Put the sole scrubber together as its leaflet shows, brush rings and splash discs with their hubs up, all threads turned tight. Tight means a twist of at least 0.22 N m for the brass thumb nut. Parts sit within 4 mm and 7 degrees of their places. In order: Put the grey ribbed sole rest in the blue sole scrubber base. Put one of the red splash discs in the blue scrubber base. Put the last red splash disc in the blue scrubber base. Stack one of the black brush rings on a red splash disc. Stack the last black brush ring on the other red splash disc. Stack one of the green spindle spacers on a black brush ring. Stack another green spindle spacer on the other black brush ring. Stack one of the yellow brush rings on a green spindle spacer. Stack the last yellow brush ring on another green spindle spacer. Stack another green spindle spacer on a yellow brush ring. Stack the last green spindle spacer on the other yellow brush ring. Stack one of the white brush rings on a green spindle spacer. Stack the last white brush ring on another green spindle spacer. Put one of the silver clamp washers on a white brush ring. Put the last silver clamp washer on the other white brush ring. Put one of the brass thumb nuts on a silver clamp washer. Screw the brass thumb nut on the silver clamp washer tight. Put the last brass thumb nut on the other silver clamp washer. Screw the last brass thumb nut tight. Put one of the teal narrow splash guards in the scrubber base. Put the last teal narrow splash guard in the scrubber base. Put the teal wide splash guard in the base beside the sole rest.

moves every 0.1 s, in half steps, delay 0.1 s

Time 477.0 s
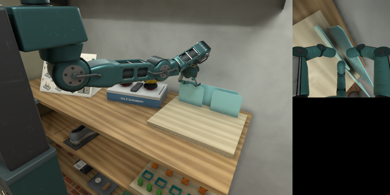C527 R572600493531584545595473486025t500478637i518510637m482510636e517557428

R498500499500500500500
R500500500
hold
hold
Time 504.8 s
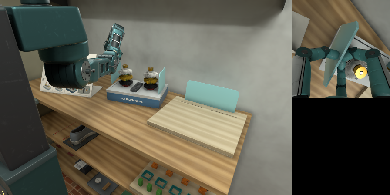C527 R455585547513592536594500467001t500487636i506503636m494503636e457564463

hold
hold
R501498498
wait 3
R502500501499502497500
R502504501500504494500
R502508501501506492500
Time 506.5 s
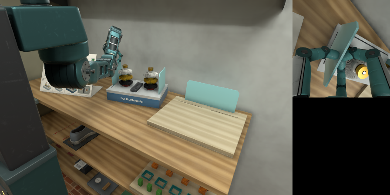C527 R455589545519592535593494464001t500487636i506503636m494503636e455569462

R500500489
R500502487
R500502489497500501500
R499504491496500501500
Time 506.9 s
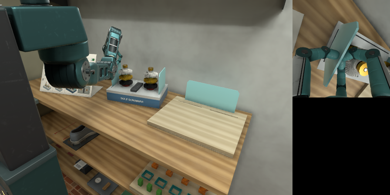C527 R455589543519592535593494464001t500487636i506503636m494503636e455572461

R496504492496500501500
R494504492495500502500
R494504494493500502500
R498506499493500502500
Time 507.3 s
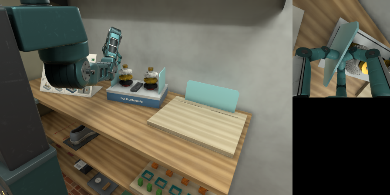C527 R454591541518593532593494464001t500487636i506503636m494503636e455571461

R499506502492500504500
R502506505492500504500
R504506508492500504500
R501506509493500502500
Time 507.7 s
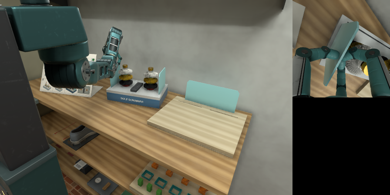C527 R454592542516595526593494464001t500487636i506503636m494503636e456566463

R500506506496500501500
R499508504
R501510504
R501508504
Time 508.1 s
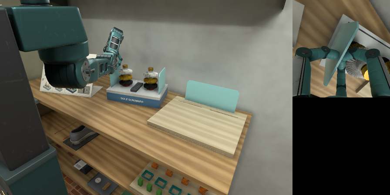C527 R454594543515596523593494464001t500487636i506503636m494503636e456564463

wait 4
R500502500t500508495i489493491m511493491
Rt500502499i497498498m503498498
Rt500499500i501500500m499500500
Rt500498500i501501500m499501500
Rt500497500i502501500m498501500
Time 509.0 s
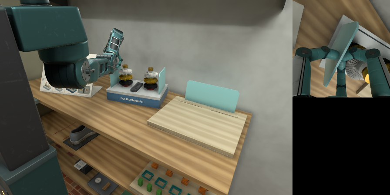C527 R454595544515596524593494464003t500486636i506504636m493504637e456564463

Rt500497500i502501500
Rt500493501i508505500m492504500
Rt500492500i510506500m490506500
Rt500496500
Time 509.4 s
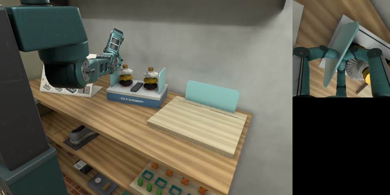C527 R454595544515596523593494464013t500480636i511506636m489506636e456564463

hold
Rt500502500
Ri501501500
hold
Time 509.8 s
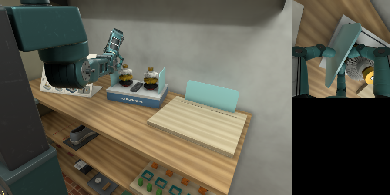C527 R454595544515596523593494464025t500479636i518510636m482511637e456564463

R498498499
R497498501
R497500501
R497500501
R496500501
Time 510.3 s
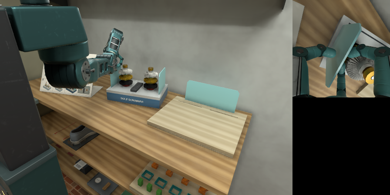C527 R454595544515596523593494464025t500479636i518510636m482511637e455564463

hold
hold
hold
R503500499
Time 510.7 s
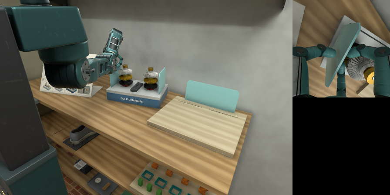C527 R453595544515596523593494464025t500479636i518510636m482511637e455564463

R504500499
R507500498
R507500498
hold
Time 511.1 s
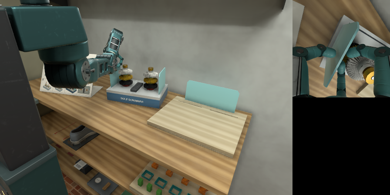C527 R455595544515596523593494464025t500479636i518510636m482511637e456564463

hold
hold
hold
R500474500
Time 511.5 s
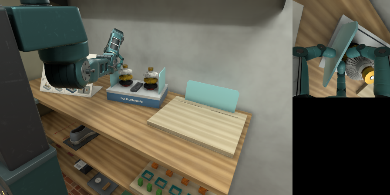C527 R455595544515596523593494464025t500479636i518510636m482511637e456564463

R503450499
R508440496500504500500
R520444490498510499500
R549456481499520497500
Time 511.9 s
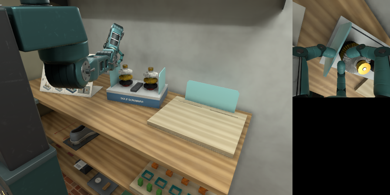C527 R456585543516596523592494462025t500479636i518510636m482511637e457557464

R575472474499528497500
R590482468499534496500
R592482467500536494500
R593480465500538494500
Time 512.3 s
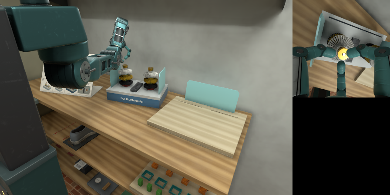C527 R473579537523596518582491443025t500479636i518510636m482511637e464560463

R593478465500538494500
R593476465501536492500
R592476467501536490500
R594478468503536491500
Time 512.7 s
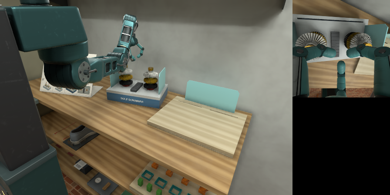C527 R494574529532594511562488422025t500479636i518510636m482511637e472560460

R594476468505536491500
R593476465506536489500
R593476465506536489500
R593478465507534487500
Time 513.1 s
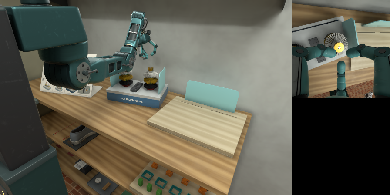C527 R515569521541591505537488408025t500479636i518510636m482511637e480559458

R592478467507534487500
R592478467508534488500
R592476467509534486500
R593476465510534484500
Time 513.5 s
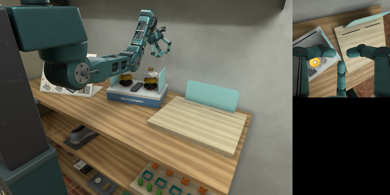C527 R536564513549587498511492401025t500479636i518510636m482511637e488557454

R593478465510532484500
R590478468512530485500
R585478471512528485500
R566482475508522488500
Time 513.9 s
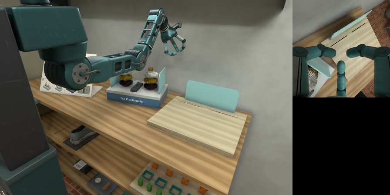C527 R556558506556582492486500401025t500479636i518510636m482511637e494554451

R544490484505516491500
R522494493504508495500
hold
hold
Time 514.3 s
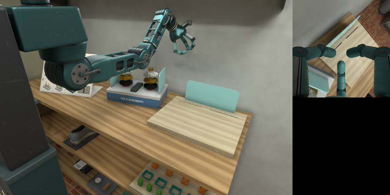C527 R565556502560580489476505403025t500479636i518510636m482511637e496553450

hold
R500500500
hold
R500504500
R500512500e500512500
R500524500e500524500
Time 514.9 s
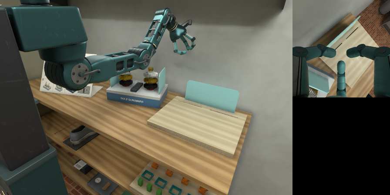C527 R564557502560579489476505403025t500479636i518510636m482511637e496554450

R500534500e500536500
R500544500e500544500
R500552500e498552499
R500550500e498550499
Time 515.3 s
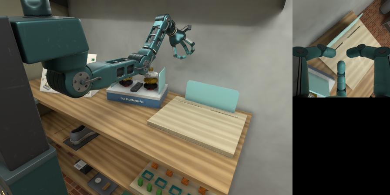C527 R564566502560579489476505403025t500479636i518510636m482511637e496564450

R500544500e500544500
R500544500e500544500
R500544500e500544500
R500546500e500546500
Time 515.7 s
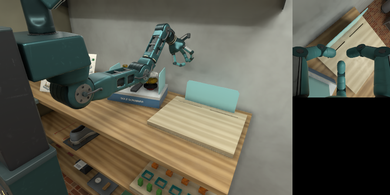C527 R565576502560579489476505403025t500479636i518510636m482511637e496574450

R500542500e500544500
R500544500e500544500
R500544500e500546500
R500546500e500546500
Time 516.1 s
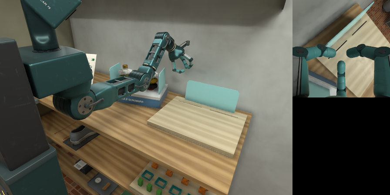C527 R565586503560579489476505403025t500479636i518510636m482511637e496584450

R500544500e500546500
R500542500e500544500
R500536500e500540500
R500526500e500528500
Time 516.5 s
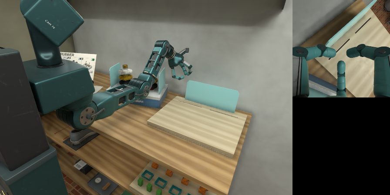C527 R565596503560579489476505403025t500479636i518510636m482511637e496593450

R500514500
hold
hold
R520502492503506497500
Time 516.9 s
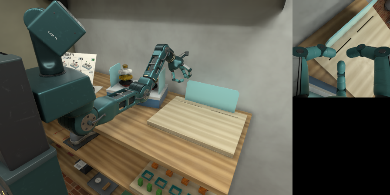C527 R565598503560579489476505403025t500479636i518510636m482511637e496594450

R541502485507514492500
R563500478508520488500
R578498473512524485500
R585498469514526484500
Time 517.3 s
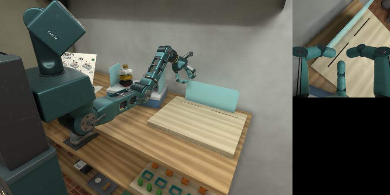C527 R575598499563576486466511407025t500479636i518510636m482511637e500593447

R586502467515526482500
R583502470515524482500
R575502474514522484500
R559502479511516487500
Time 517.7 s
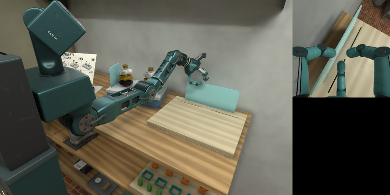C527 R594598492569570481451526417025t500479636i518510636m482511637e505588443

R539502486508510490500
R519502494505506493500
hold
hold
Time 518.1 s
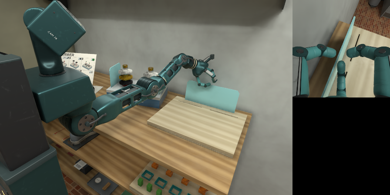C527 R601598489572566479447533422025t500479636i518510636m482511637e506586442

R500500500
R500502500
R500516500
R502530501
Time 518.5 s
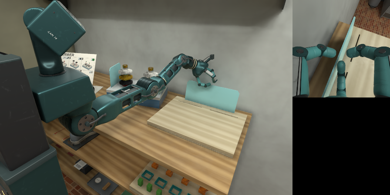C527 R601599489572566479447534422025t500479636i518510636m482511637e506587442

R502536501
R500536500
R500530500
R500522500
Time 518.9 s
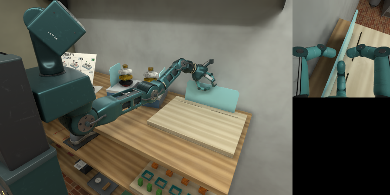C527 R601607489572566479447533422025t500479636i518510636m482511637e506593442

R500510500
hold
hold
R500500500t500505500i496498500m504497500
hold
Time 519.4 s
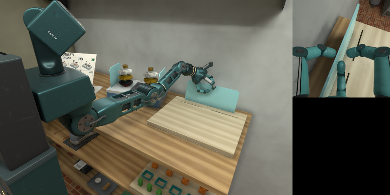C527 R601609489572566479447533422025t500479636i518510636m482511637e506594441

hold
Rt500501500i496498500m505497499
Rt500499500i496498500m505497499
Ri496498500m505497499
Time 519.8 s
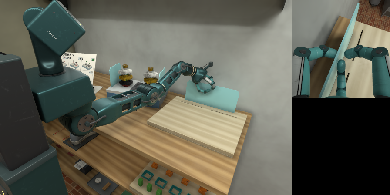C527 R601609489572566479447533422016t500482637i513507636m486508637e506594441

Ri496498500m505497499
Ri496498500m505497499
Ri496498500m505497499
Ri496498500m505497499
Ri496498500m505497499
Ri496498500m505497499
Rm506497499
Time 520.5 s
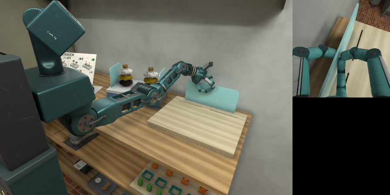C527 R601609489572566479447533422007t500481637i505503637m491505638e506594441

Rt500502499i499500499m502499498
Rt500507496i494496494m508495493
Rt500512493i488493488m514492487
Rt500515490i484491484m518489483
hold
Ri484491485m517490486
hold
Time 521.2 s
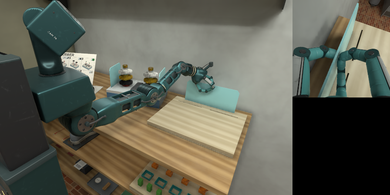C527 R601609489572566479447533422003t500484636i504502635m492504636e506594441

hold
R501500503502500501500
hold
hold
R501490503
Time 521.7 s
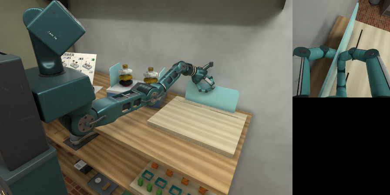C527 R601609489571567479446533422003t500484636i504502635m492504636e506593441

R498480499
R493478491
R485486482
R483494477
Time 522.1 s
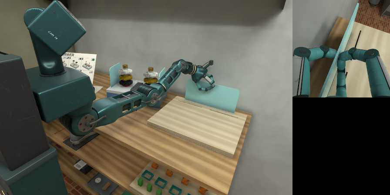C527 R599606487571567479446533422003t500484636i504503636m493504636e506597441

R483494475
R484486473
R482480472
R482480472
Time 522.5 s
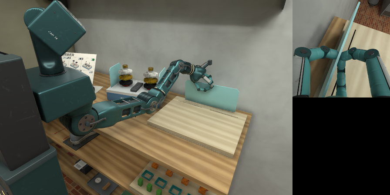C527 R596603481572567480447533422002t500486635i504502636m493504636e505606439

R485482476t500511492m517490484
R490488486t500512492i483490484m518490484
hold
hold
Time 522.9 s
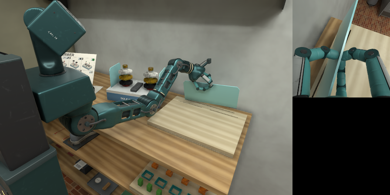C527 R594601478571567479447533422001t500486635i504503636m493504636e505608439

hold
R500492500
R500480500e500482500
R498464499i482490483e500466500
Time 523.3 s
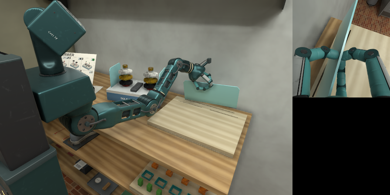C527 R594599478571567479446533422001t500486636i504503636m493504637e505606439

R498454499e500456500
R498456499e500458500
R500464500e500466500
R500480500e500480500
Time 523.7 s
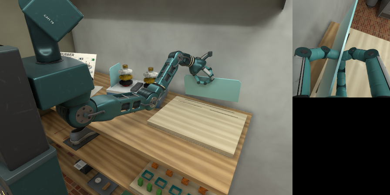C527 R594590478571567479446533422001t500486636i504502636m493504637e505597439

hold
hold
hold
hold
R485482488
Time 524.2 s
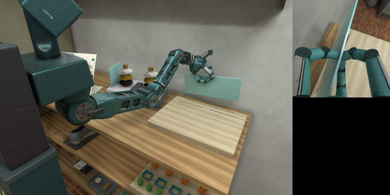C527 R594590478571567479446533422001t500486636i504502636m493504637e505596439

R469464478501500498500
R455448467
R443436458
R438430454500502500500t500512492i482490481
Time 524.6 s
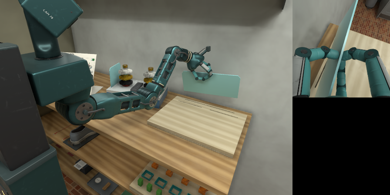C527 R586581472572566480447534422001t500486636i504502637m493504637e504598439

R436428454
R436428454500502500500
R436428454501504498500
R436428454
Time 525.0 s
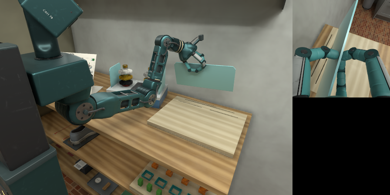C527 R572566462573566480447535423001t500486636i504502637m493504637e503594442

R436428454
R438430454502502501500
R441434458
R455448467
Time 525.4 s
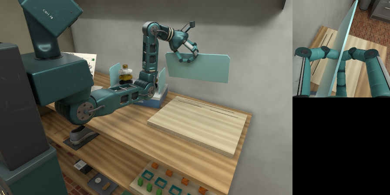C527 R559551453573565480446537424001t500486636i504502637m493504637e502584445

R468464478
R484482490
R495494496
hold
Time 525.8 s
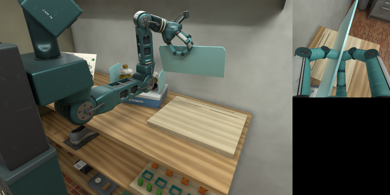C527 R553545449573565479446536424001t500486636i504502637m493504637e501579446

hold
hold
B499500504
B498500511
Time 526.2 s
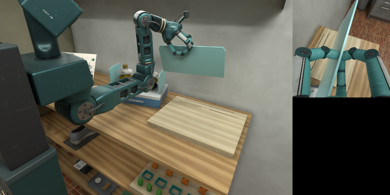C527 R553545449573566479446536424001t500486636i504502637m493504637e500579447

B496500519
B495500526
R497498501t500511493i481489480 B493500534
R497498501 B492500541
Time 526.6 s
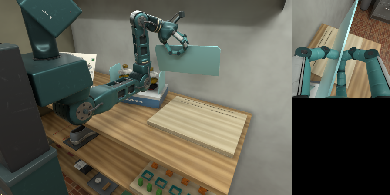C527 R546545454574566484451536421001t500486636i504503637m493504637e493579449

R497498501 B490500547
B489499553
B488499559
B487499563
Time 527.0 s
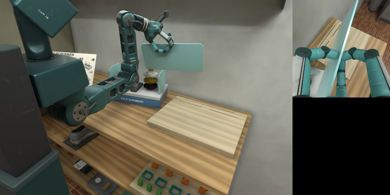C527 R529545467575566495463536414001t500486636i504502637m493504637e476579454

R497498501 B486499568
B486499572
B485499576
B484499578
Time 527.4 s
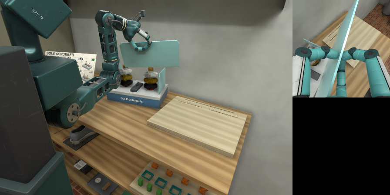C527 R501545479575566511482536408001t500486636i504502637m493504637e452579455

B483499580
B483499581
B483499582
B484499582
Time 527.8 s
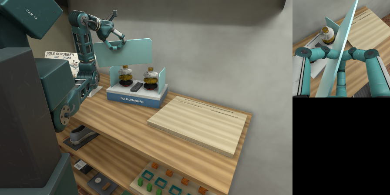C527 R468545485570566529505536407001t500486636i504502637m493504637e425579449

B484498582
B484498581
B484499577
B485499572
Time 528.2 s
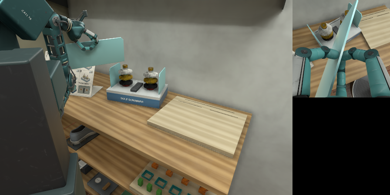C527 R433545483560566546528536411001t500486636i504502637m493504637e401579438

B485499570
B486499567
B487499562
B489499556
